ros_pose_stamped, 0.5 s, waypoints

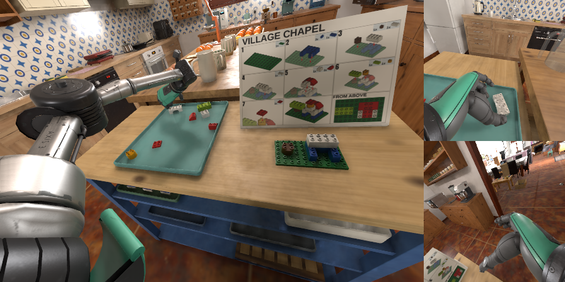R 467 -318 424, 72 43 -54, 50 -87 -1, 96, tips 15 -12 123, 21 106 124, 4 106 125, -13 107 122, -28 104 102. L 606 650 72, 45 47 -76, 72 -70 -1, 52, tips 15 -1 124, 15 -92 125, 6 -44 74, -10 -40 66, -22 -39 59. Base. Head 38 25. Camera 212 57 346, 54 56 -63, 58 -79 -19
right_pose: {position: {x: 0.4669, y: -0.3175, z: 0.4240}, orientation: {x: -0.848, y: -0.225, z: -0.462, w: 0.129}}
right_gripper: {position: 0.0960}
right_thumb: {thumb_x: 0.0149, thumb_y: -0.0120, thumb_z: 0.1231}
right_index: {index_x: 0.0211, index_y: 0.1056, index_z: 0.1242}
right_middle: {middle_x: 0.0039, middle_y: 0.1063, middle_z: 0.1253}
right_ring: {ring_x: -0.0125, ring_y: 0.1067, ring_z: 0.1216}
right_little: {little_x: -0.0281, little_y: 0.1044, little_z: 0.1022}
left_pose: {position: {x: 0.6062, y: 0.6503, z: 0.0722}, orientation: {x: -0.865, y: -0.364, z: -0.317, w: 0.140}}
left_gripper: {position: 0.0522}
left_thumb: {thumb_x: 0.0147, thumb_y: -0.0007, thumb_z: 0.1243}
left_index: {index_x: 0.0151, index_y: -0.0924, index_z: 0.1254}
left_middle: {middle_x: 0.0060, middle_y: -0.0435, middle_z: 0.0741}
left_ring: {ring_x: -0.0103, ring_y: -0.0401, ring_z: 0.0660}
left_little: {little_x: -0.0217, little_y: -0.0392, little_z: 0.0592}
base: {forward: 0.0000, left: 0.0000, turn_left: 0.000}
head: {pan: 0.662, tilt: 0.437}

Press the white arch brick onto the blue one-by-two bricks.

right_pose: {position: {x: 0.4670, y: -0.3179, z: 0.4236}, orientation: {x: -0.848, y: -0.225, z: -0.461, w: 0.129}}
left_pose: {position: {x: 0.6098, y: 0.6539, z: 0.0652}, orientation: {x: -0.864, y: -0.362, z: -0.320, w: 0.140}}
left_gripper: {position: 0.0519}
left_thumb: {thumb_x: 0.0148, thumb_y: -0.0008, thumb_z: 0.1243}
left_index: {index_x: 0.0152, index_y: -0.0928, index_z: 0.1253}
left_middle: {middle_x: 0.0057, middle_y: -0.0437, middle_z: 0.0737}
left_ring: {ring_x: -0.0104, ring_y: -0.0401, ring_z: 0.0659}
left_little: {little_x: -0.0214, little_y: -0.0392, little_z: 0.0592}
base: {forward: -0.0001, left: 0.0002, turn_left: 0.000}
